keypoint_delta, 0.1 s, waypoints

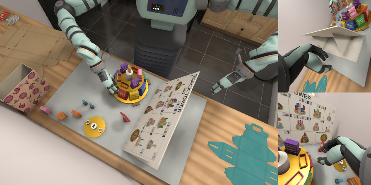R -82 649 338, 35 93 10, 26 0 -96, 25, tips 13 20 105, 20 59 106, 6 58 106. L 367 585 303, 0 100 0, 84 0 55, 25, tips 12 -21 104, 20 -58 105, 5 -58 105. Base. Camera 825, 4 90 43, 100 -4 0

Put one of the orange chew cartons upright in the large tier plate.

R467509488490506492479506480t500500500i500500500m500501500 L500500500504500503496500498t500501500i500500500m500500500 B500500500
